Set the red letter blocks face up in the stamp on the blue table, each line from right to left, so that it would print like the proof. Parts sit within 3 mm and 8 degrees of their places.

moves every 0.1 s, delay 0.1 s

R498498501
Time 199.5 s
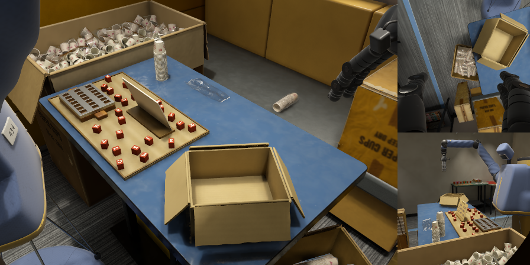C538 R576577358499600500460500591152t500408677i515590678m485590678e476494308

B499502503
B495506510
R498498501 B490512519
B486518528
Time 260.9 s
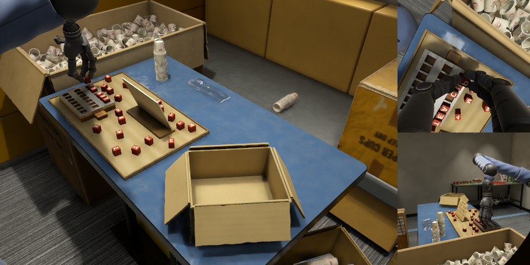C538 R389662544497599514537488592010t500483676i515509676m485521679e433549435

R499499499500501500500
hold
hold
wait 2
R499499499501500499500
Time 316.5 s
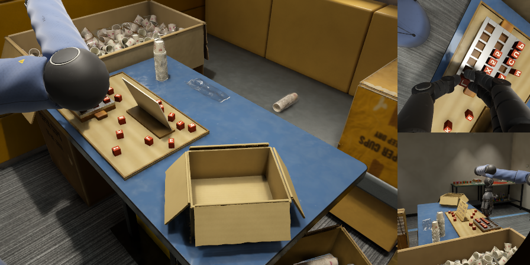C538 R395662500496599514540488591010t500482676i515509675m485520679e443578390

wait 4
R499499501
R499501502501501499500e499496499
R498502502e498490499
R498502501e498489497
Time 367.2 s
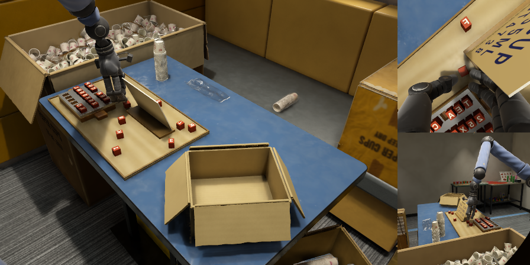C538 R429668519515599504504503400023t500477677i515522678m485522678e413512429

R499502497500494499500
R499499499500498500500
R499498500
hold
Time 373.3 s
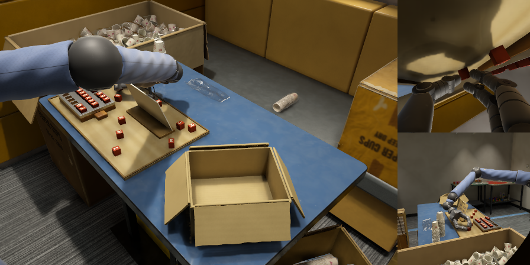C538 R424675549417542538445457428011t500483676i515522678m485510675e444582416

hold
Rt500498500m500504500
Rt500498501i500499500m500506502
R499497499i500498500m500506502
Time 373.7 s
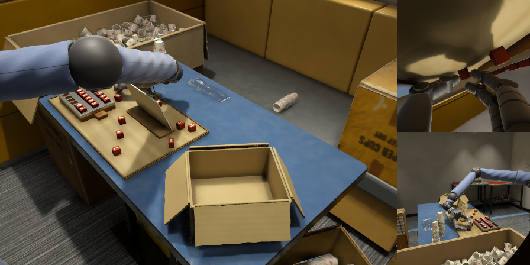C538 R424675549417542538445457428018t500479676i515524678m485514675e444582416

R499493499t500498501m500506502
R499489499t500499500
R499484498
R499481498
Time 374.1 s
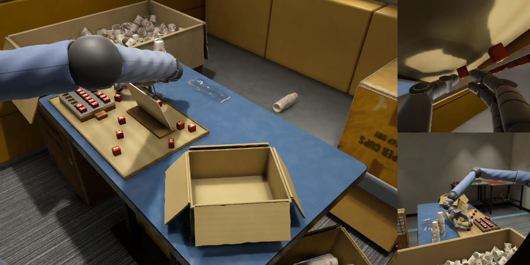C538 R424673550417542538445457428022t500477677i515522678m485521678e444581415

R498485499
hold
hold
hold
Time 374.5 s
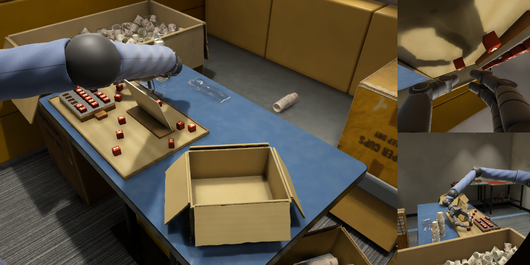C538 R423668549417542538445457428022t500477677i515522678m485521678e444580413

hold
hold
R499497498
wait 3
R498498499500500498500
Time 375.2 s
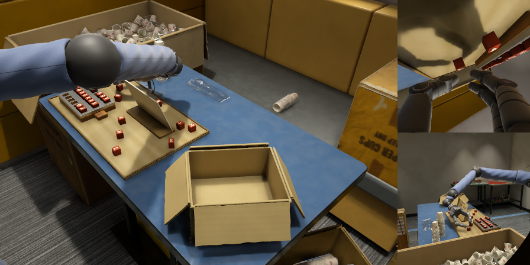C538 R424668549417542538445457428022t500477677i515522678m485521678e444580413

R498497499499500496500
R498496499497500493500
R497496499496499490500
R497496500495499487500
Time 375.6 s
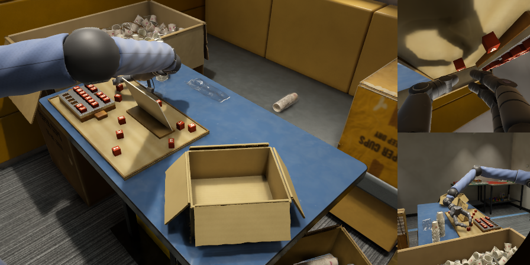C538 R423668549420547537443459429022t500477677i515522678m485521678e443575414

R496496500493499485500
R496496499493500484500
R496496500493499484500
R496496500493499484500
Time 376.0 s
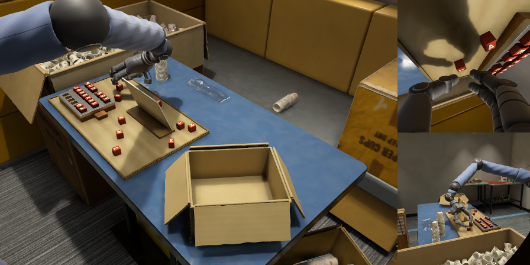C538 R422668549431566531436465432022t500477677i515522678m485521678e439558420

R495497501493499484500
R495496501493499484500e480465527
R495496501493499483500
R495496501493499484500
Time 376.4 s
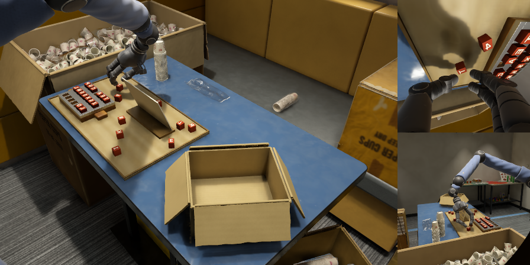C538 R422668550446581523430472434022t500477677i515522678m485521678e431541430

R495497501493499484500
R494497501493499484500
R494497501493499484500
R495498501493500484500
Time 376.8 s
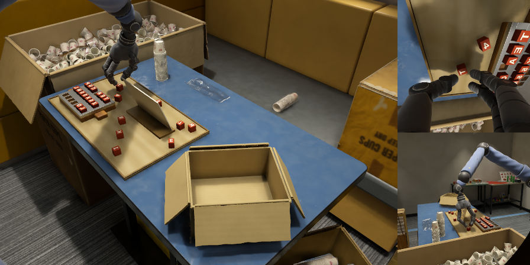C538 R420667550469594512425484436022t500477677i515522678m485521678e419526443

R495498502493500484500e474485534
R495498502494499486500e483494527
R496499500495499489500e490501522
R497499500496500492500e495504516
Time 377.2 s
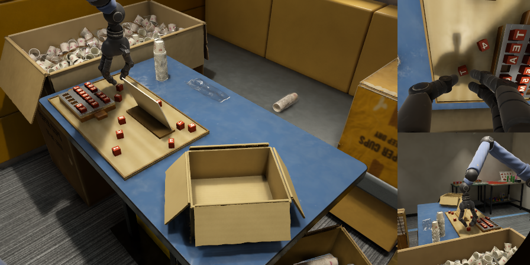C538 R419668551491600502423494436022t500477677i515522678m485521678e409517455

R498500500497500495500e498506512
hold
R499498500500500499500
hold
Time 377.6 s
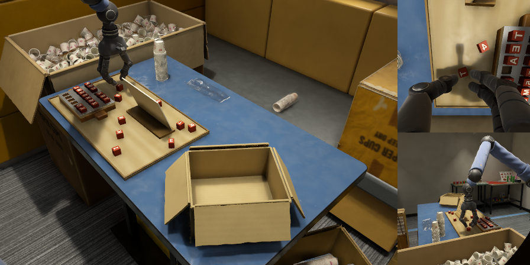C538 R419668551498600498423497436022t500477677i515522678m485521678e407518459

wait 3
R499499499
hold
hold
R499498500
hold
hold
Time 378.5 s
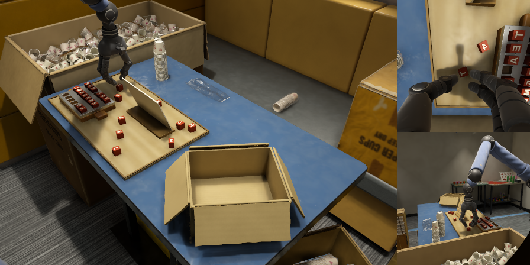C538 R419668551499600498423498436022t500477677i515522678m485521678e407518459

R499504499e507511503
R500509500e511517503
R500512500e512518504
R499510500t500504500i500496500m500497500e510516504
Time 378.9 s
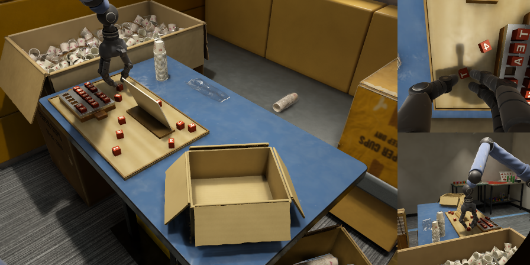C538 R419671551499600498423498436022t500477677i515522678m485521678e409521459

R499505499t500505500i500495500m500496500e507512503
R498502499t500505500i500495500
Rt500499500i500500499m500496500
Rt500499500i500501500m500496501
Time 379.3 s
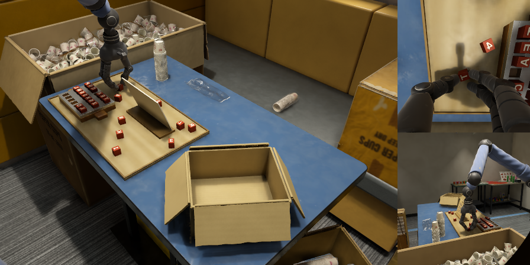C538 R419674552499600498423498436016t500480677i515519678m485518678e412525459

Rt500502499i500498499m500501500
R499498499t500507498i500495499m500499499
R497495496500501500500t500510497i500493498m500497498
R493491491500503500500t500511497i500491498m500495498
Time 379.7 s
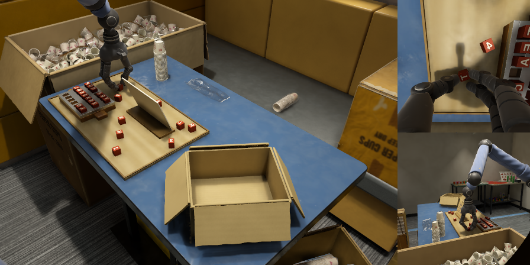C538 R419674551499600498423498436014t500481676i515520678m485516677e412525459

R487484484499507501500t500509497i500490497
R481477476499510501500i500488496m500497499
R476474469499512501500i500487496
R472476465498514501500
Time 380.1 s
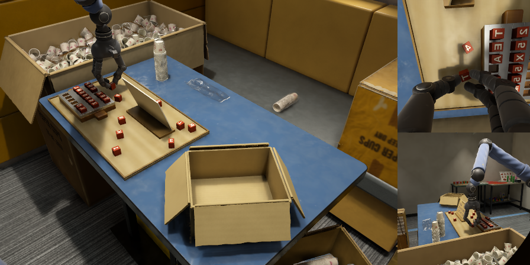C538 R412667543498600497416497446010t500483676i515521679m485511676e413521452

R469481462497514501500
R469488461497514501500
R470493460498512501500
R471498460498509501500
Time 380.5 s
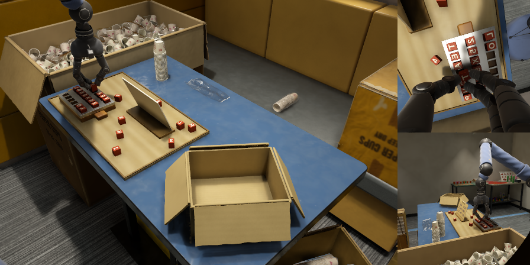C538 R399660527496600496407495465010t500483676i515521679m485511676e416518437

R476501464498505501500
R481504470499503501500
R487504480
R492503488499500500500
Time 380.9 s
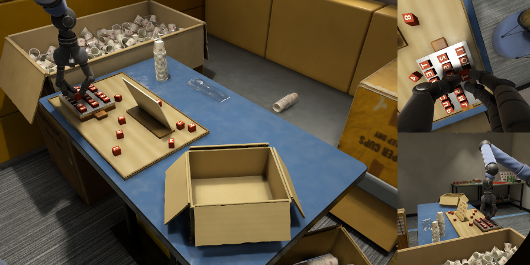C538 R390661513495600495404494472010t500483676i515521679m485511676e420520425

R496501494
hold
hold
hold
R499499500499500501500
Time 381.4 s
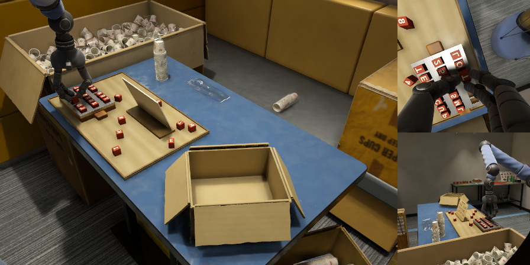C538 R389662511495600495404494471010t500483676i515521679m485511676e421521424

R501501500499500502500
R502503501
R501503500500500501500
R499503499
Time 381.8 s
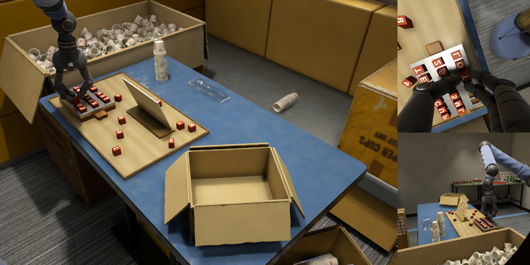C538 R389663512493600493405491471010t500483676i515521679m485511676e421522425

R498503499
R498503499
R499504499
R499504499
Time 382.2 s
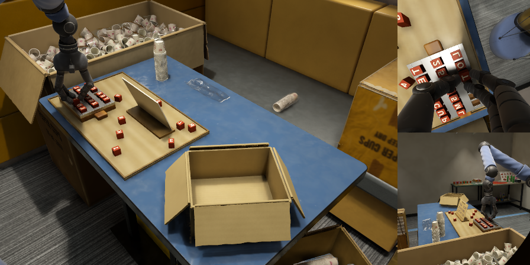C538 R389665512492599493405491471010t500483676i515521679m485511676e422523425

R499503499
R499502499
hold
hold
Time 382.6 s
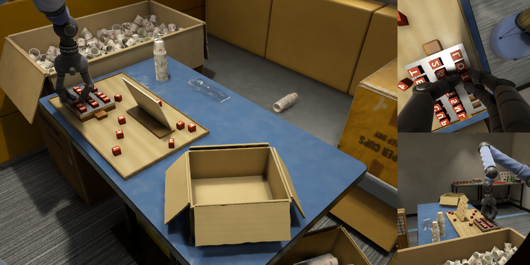C538 R389667511492599493405491471010t500483676i515521679m485511676e422524426

Rt500506498i500486495
hold
Rt500503499i500493498
R498499499t500501500i500500501
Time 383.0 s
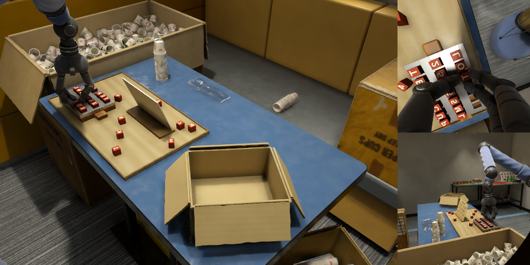C538 R389667511492599493405491471010t500483676i515520679m485511676e422524426

Rt500499500i500502500m500502500
R498499498t500498500i500503500m500503500
R498496498
R498491499i500501500
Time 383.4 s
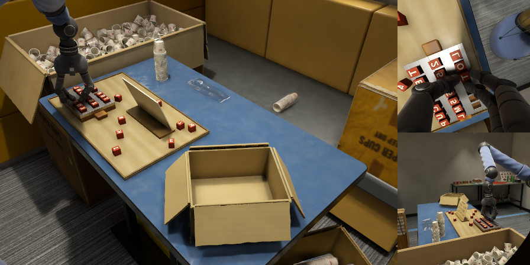C538 R389667511492599493405491471015t500481677i515523679m485513676e422524426

R498487498501500500500i500499500
R496486497
R493488495502500500500t500497500i500500499m500505501
R489493493m500506502
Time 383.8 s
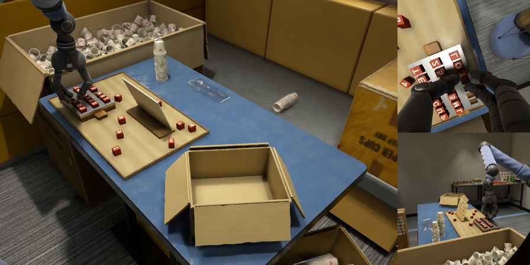C538 R388663511492600495405491471016t500480677i515523679m485514676e422523423

R489497492501500500500t500497500i500500499m500506502
R491500494502500500500m500504501
R494503496m500503501
R497506497
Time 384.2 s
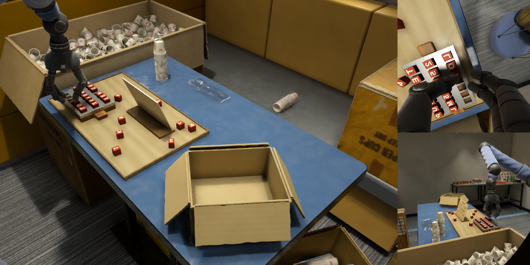C538 R384662508492600498405492471022t500477677i515523678m485520678e423523419

R500507499
R501507500
R501505500
Rt500497501
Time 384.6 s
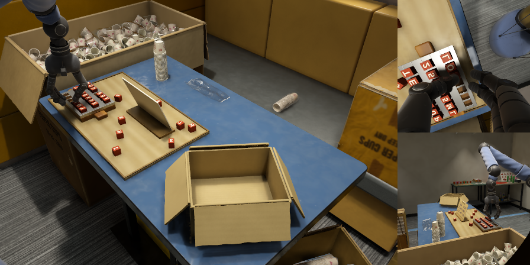C538 R384665508493600498405492471021t500479675i515523678m485522678e424524420

hold
Rt500495502
R499503499
R499500499t500494503
R499495499
R502493500500502500500t500494503
R505493502500504500500t500498501
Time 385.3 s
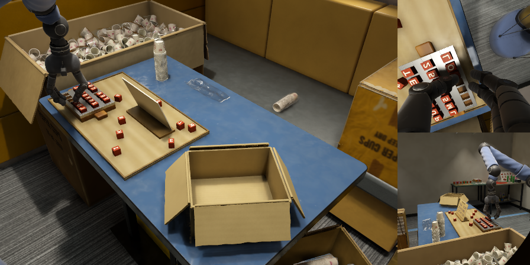C538 R384664508493600498405492471024t500476677i515523678m485522678e423524419

R510494505499509500500t500502499
R517494509499515499500
R525495514500521498500
R532497518500526498500
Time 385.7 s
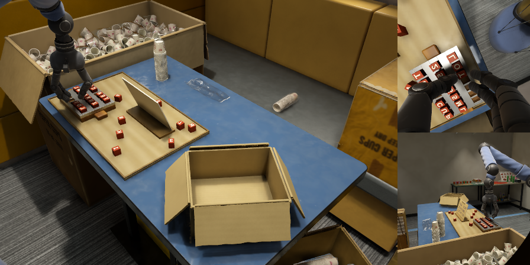C538 R389662511493600498401493485024t500475677i515523678m485522678e424524419

R536498521499529498500
R538499523499530498500
R537499524500530498500
R536501524500529498500
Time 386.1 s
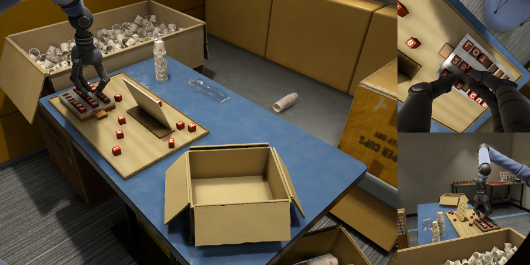C538 R405662520494600499404495527024t500476677i515523678m485522678e425527422

R532505521500526498500
R527511517501521498500
R519513512501515498500
R512510507501508498500
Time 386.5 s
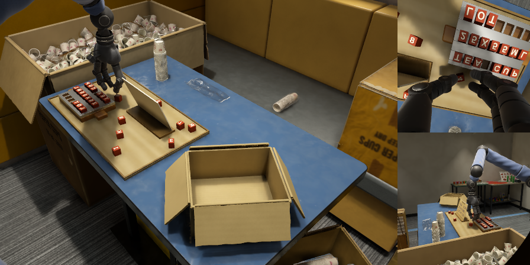C538 R419664528496600500419497559024t500476677i515523678m485522678e427532428

R505505504501504499500
hold
hold
hold
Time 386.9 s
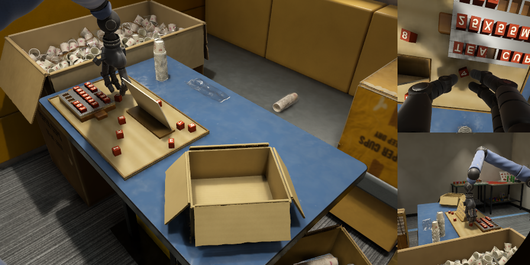C538 R424668531497600501427497568024t500476677i515523678m485522678e427534430

hold
R500504499500499499500
R500509499
R499511499
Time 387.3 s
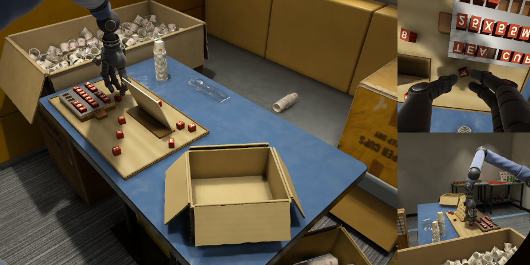C538 R424669531498600501426498568024t500476677i515523678m485522678e427534430

R499510499t500505500i500496500m500495500
R499506499t500506500
R499502499t500506500i500496500m500494500
Rt500501499i500500501m500499499
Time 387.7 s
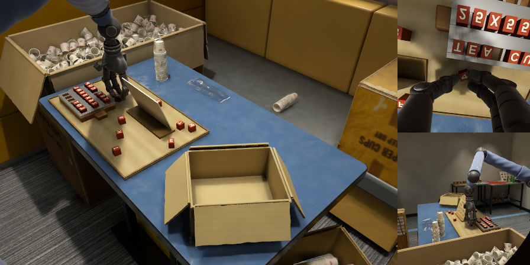C538 R424674531498600501426498567017t500479677i515520678m485518678e428536432

Rt500504498i500497499m500498499
Rt500507497i500494498m500496498
R499498499500499500500t500509497i500492497m500494498
R499494499500497500500
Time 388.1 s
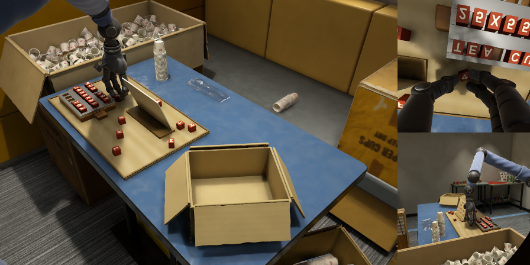C538 R424674531498600501426498567015t500481676i515520678m485516677e428536432

R498489499500494500500t500508497i500491497
R493479499500487500500i500490497m500498499
R486471499499480500500
R476471497499473501500m500499500
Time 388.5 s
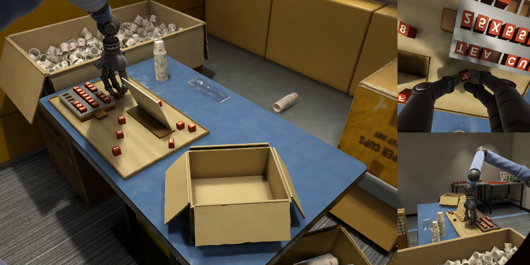C538 R424671531497600501421498562010t500483676i515521678m485511676e427533431

R467476493499468501500
R460485487499466501500
R456493482499466502500e488483502
R455498479499469503500i500489497
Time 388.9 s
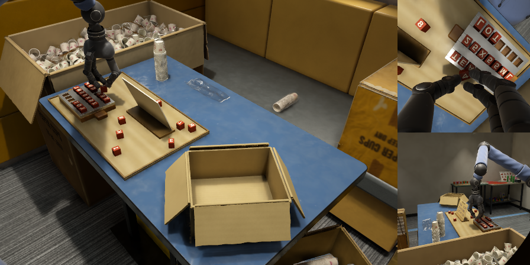C538 R410660528497600498402497517009t500483676i515521678m485510676e421523431

R456499478499473502500i500489496
R462500480499480502500t500507498
R469502483499487502500
R479504488
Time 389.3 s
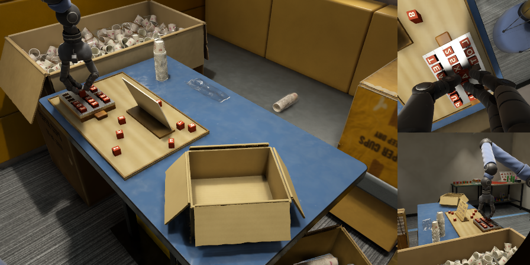C538 R391660520496600495403495477009t500483676i515520678m485510676e417517430

R487505493500498501500
R494502497
hold
hold
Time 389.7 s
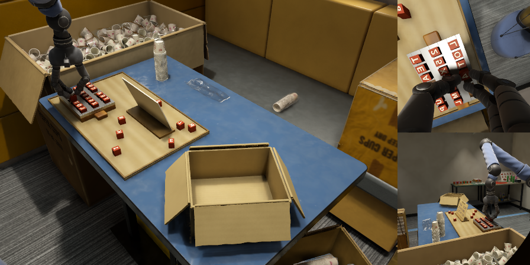C538 R385662516495600495405494471009t500483676i515520678m485510676e417518430

R498500499501499500500
R498501499502497499500
R498502499502497499500
R498502499
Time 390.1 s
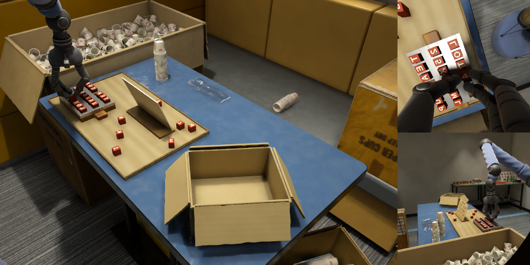C538 R385663516495600496405494470009t500483676i515520678m485510676e417518430

R499503499
R499503499
R499502499
R499502499
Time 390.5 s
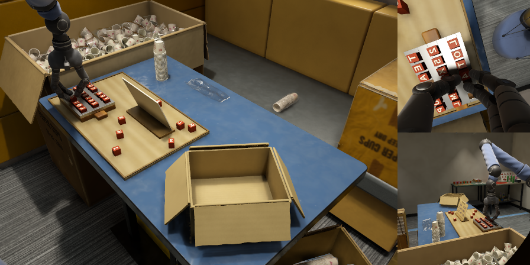C538 R385665516496600497406495468009t500483676i515520678m485510676e418519430

R499502499
R499502499
R499502499
hold
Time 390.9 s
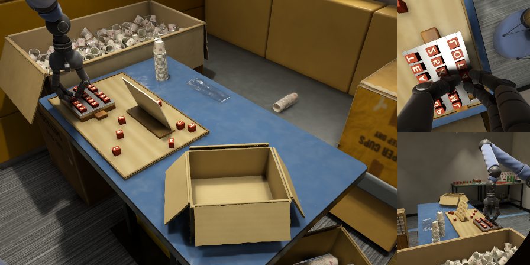C538 R385666516496600497406495468009t500483676i515520678m485510676e418519431

hold
hold
R498499499t500504499i500494498
R498499498t500501500i500499500
R498499498t500499500i500502500m500502500
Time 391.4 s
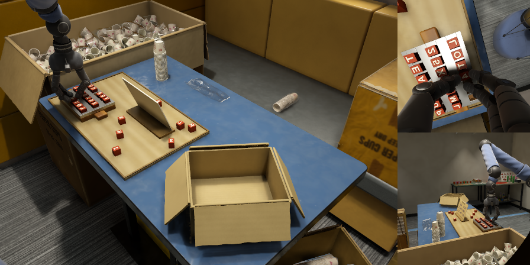C538 R385666516496600497406495468009t500483676i515520678m485510676e418520431

R498498498t500498500i500503500m500503500
R498495499
R498492499i500501500
R497489498500500501500t500500499i500497500
